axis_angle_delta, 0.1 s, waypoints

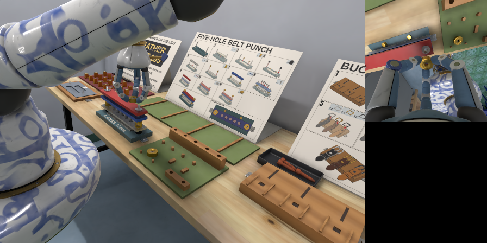R 384 92 141, -1 0 -100, -72 -70 0, 23, tips 0 -19 146, 17 10 146, -17 9 146. Base. Camera 29 -448 386, 66 61 -44, 72 -69 10

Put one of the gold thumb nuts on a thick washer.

position: 1.6 -0.3 -1.4; rotation: -0.33 -0.18 -0.93 0.9; gripper: 0.8; thumb: 0.0 1.8 -1.0; index: -2.3 -1.3 -1.5; middle: 2.5 -1.4 -1.6
base: 0.0 0.0 0.0
